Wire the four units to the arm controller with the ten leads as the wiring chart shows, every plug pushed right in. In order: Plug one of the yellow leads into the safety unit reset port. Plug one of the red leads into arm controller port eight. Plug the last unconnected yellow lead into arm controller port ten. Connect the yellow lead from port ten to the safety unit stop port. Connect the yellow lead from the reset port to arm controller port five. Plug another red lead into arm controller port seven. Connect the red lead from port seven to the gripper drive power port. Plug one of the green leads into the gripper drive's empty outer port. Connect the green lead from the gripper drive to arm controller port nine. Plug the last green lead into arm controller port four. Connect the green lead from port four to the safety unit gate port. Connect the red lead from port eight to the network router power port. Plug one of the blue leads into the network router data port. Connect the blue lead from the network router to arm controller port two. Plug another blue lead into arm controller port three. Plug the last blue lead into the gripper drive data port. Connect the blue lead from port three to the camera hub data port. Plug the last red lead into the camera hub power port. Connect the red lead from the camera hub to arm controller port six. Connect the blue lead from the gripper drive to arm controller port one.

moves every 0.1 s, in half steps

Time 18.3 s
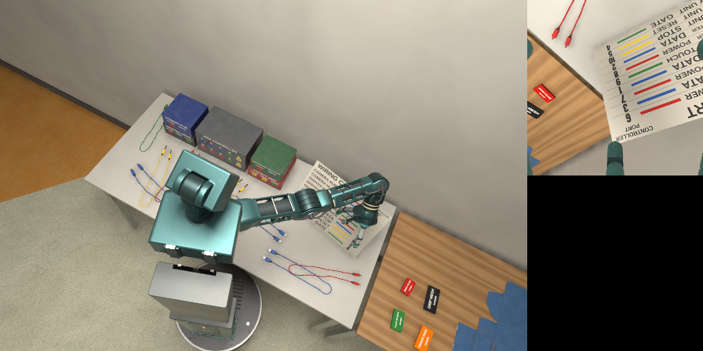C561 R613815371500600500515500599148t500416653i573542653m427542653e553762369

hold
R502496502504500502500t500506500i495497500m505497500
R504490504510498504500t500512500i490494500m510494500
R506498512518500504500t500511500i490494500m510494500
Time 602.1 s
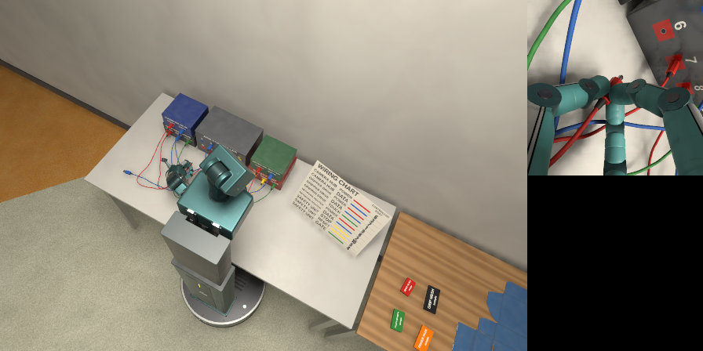C561 R429896477537556574590459486004t500486652i503502647m488507652e473873391

hold
R500498500
R502498502t500510496i498499499m513493493
R510494516t500511495i497498498m514492492
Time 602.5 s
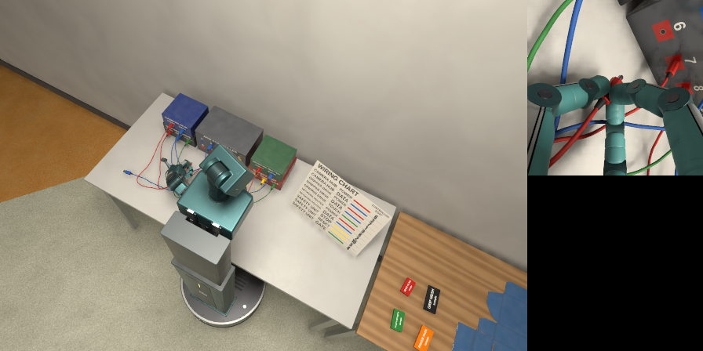C561 R429896477537556574590459486004t500486652i503501647m488507652e473873392

R521488534
R527484547
R531486551t500509496i499500500m511494494
R533492553500498500500t500505498i504502503m506497498
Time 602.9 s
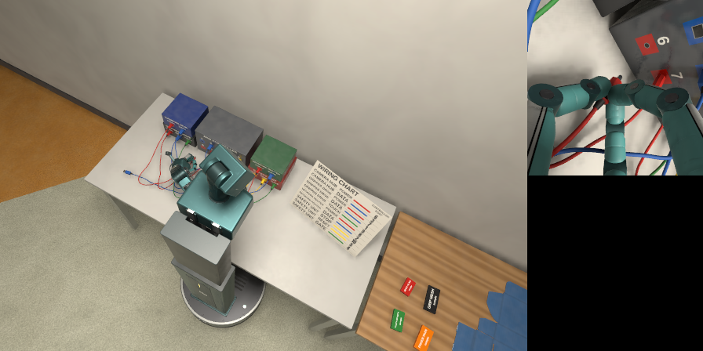C561 R434893486537556574590459486001t500487652i502501646m489506651e472872395

R533496553t500503499i506503504m504497499
R527500545
R521502534i504502502m504498498
R512500518t500503499
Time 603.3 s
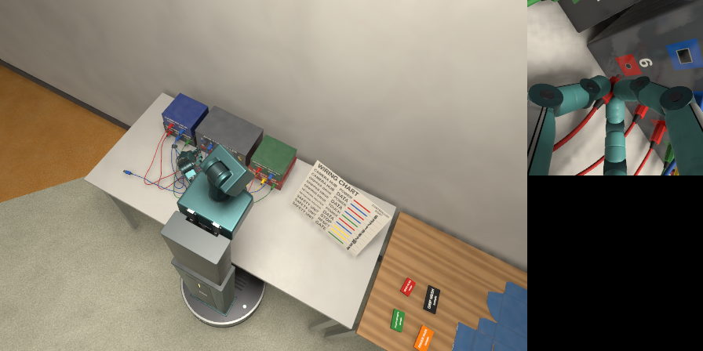C561 R440893496537556574590459487006t500486652i507504650m489506652e472871400

R504500506502498500500
R500500500i501501500m503498498
R500500498500500500500
hold
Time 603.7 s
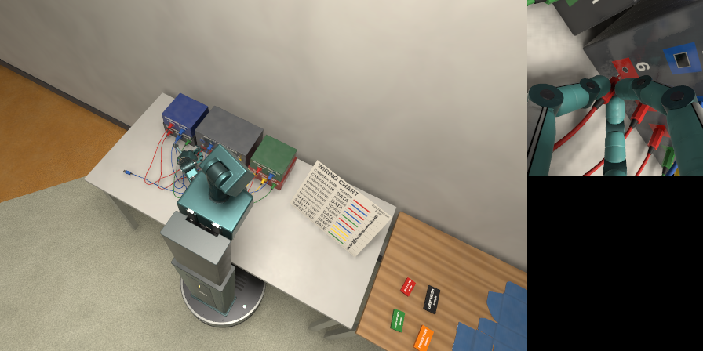C561 R441893496536556574590459487008t500486652i508505650m489507652e473872400

hold
R492508492
R484514482
R479518476
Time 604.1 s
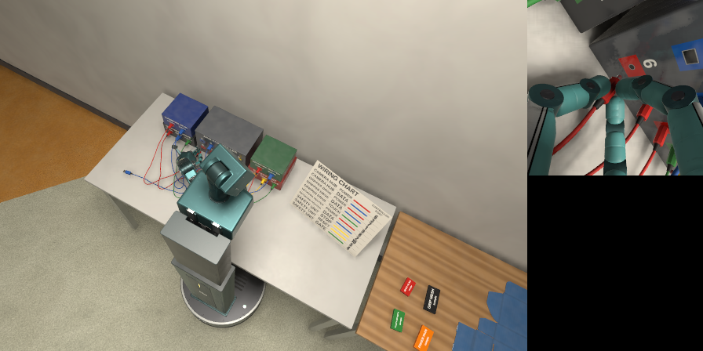C561 R439895495536556574590459487008t500486652i508505650m489507652e472872399

R477518474500498500500
R477518474
R480518478
R488520486
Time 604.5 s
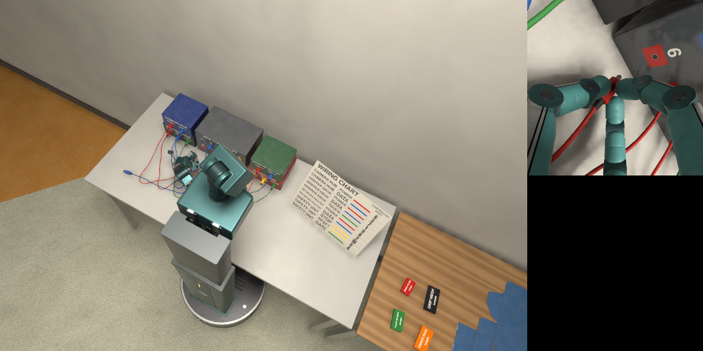C561 R434898490536556575590458488008t500486652i508505650m489507652e472872396

R494522494
R498522498
R500520500
Rt500501499i502501501m501499499
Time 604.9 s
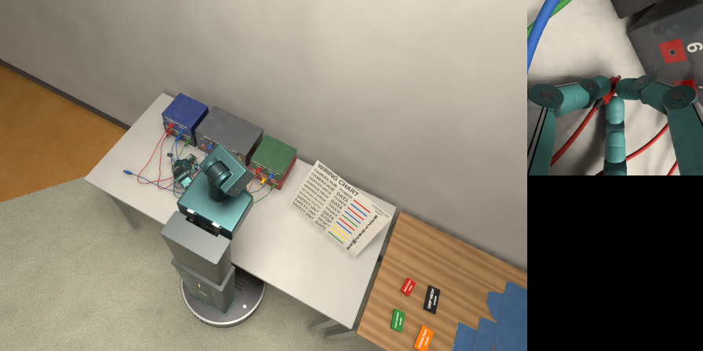C561 R434903489536556575590459488008t500486652i508505650m489507652e473872395

Rt500496500i506504502m497502500
Rt500493500i509505502m494504500
R500502500m494504501
Rt500495500i505503501m494503501
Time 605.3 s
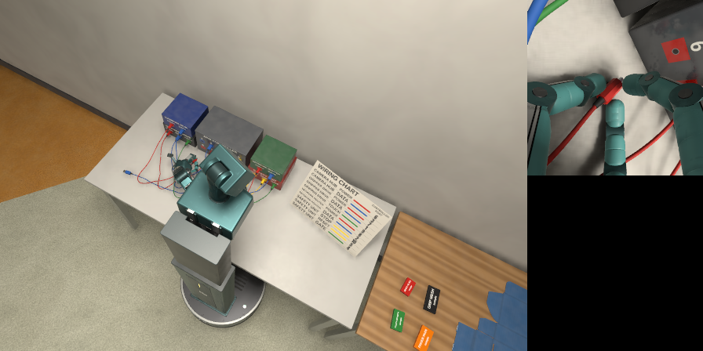C561 R434903489536556575590459488020t500481652i516509652m484509652e473873395

Rm496502501
Rm497502500
Rt500498501
R500500500
Rm498501501
R500500500
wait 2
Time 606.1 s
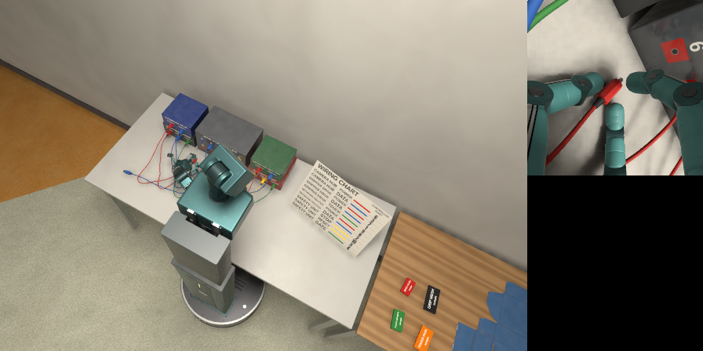C561 R434903489536556575590459488026t500479652i518510653m481511652e473873395

R500500500500504500500
R500500502500506500500t500499501m500500501
R500502502500508500500
R500502502500508500500
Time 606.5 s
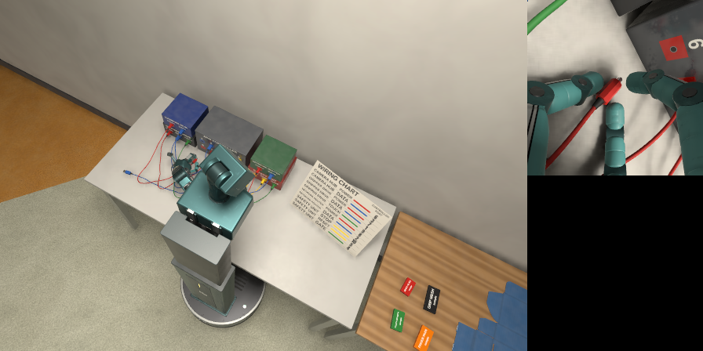C561 R434903489539556573590459484026t500479653i518510653m481511653e472872396

R500504500500508500500
R502504500500508500500
R502504500500508500500
R502504502500508500500t500499500m500500499
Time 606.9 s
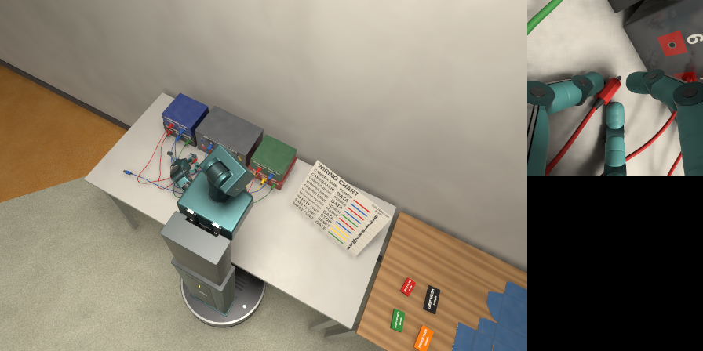C561 R434903489543556571589459478025t500479653i518510653m482511653e470872397

R502506502500506500500
R500506502500506500500
hold
R502504500
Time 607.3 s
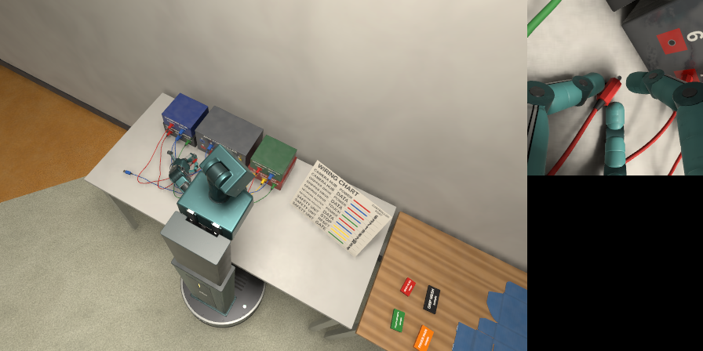C561 R434903489545556570588459475024t500480652i518510653m482510652e469871398

Rm499500501
hold
Rt500501501i497499500m501499501
Rt500504500i496497500m503498500
Rm504498500
Rt500505500i495497500m504498500
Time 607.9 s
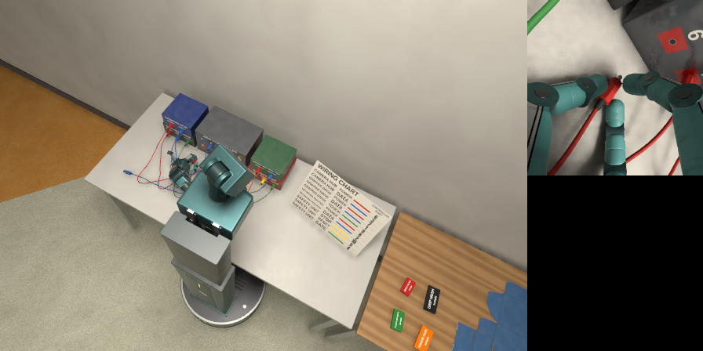C561 R434904489545556569588459475016t500484652i514508653m486508652e469871398

R500504500t500501500i498499499m501500500
R500506500t500504498i494497497m505497497
Rt500508497i490494495m510494495
R500506500t500509497i490494495m511494495
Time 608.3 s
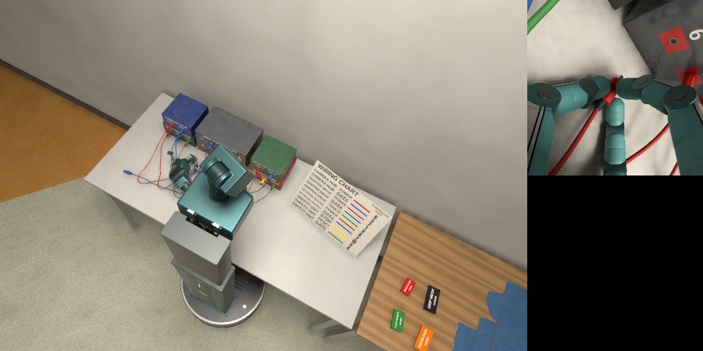C561 R434904489545556570588459475008t500486652i507504649m487507651e469871398

Rt500509497i492495496m511494495
Rt500508496
R502504502t500509496m512493494
R502494500m511494494
R502482500
